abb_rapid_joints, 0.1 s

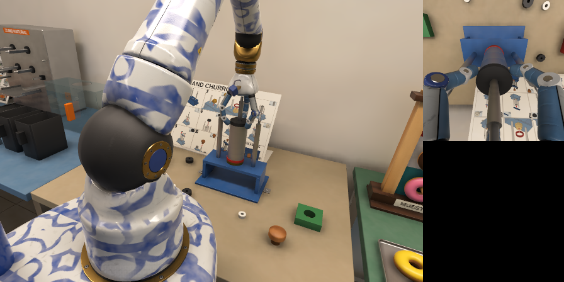R joints 11 32 15 92 -10 57 -52, 556 -3 227, -1 0 -100, 51 86 -1, 57, tips 0 -35 146, 32 19 146, -31 19 146. Torso joints 579. Base. Camera -162 -204 511, 83 34 -44, 40 -91 5
MoveAbsJ [10.8,32.4,14.7,91.7,-9.5,57.5,-52.4], vmax, fine, tool0;
g_MoveTo 56.6;
Set_thumb [0.0,-35.3,146.1];
Set_index [32.1,18.7,146.2];
Set_middle [-31.4,18.6,146.1];
Set_torso [578.8];
Set_base [0.0,0.0,0.0];

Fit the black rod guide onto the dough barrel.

MoveAbsJ [11.0,31.0,15.0,90.5,-9.1,60.0,-52.7], vmax, fine, tool0;
g_MoveTo 63.2;
Set_thumb [0.0,-38.8,146.1];
Set_index [34.4,19.9,146.2];
Set_middle [-33.6,19.9,146.1];
Set_base [0.1,0.0,0.0];
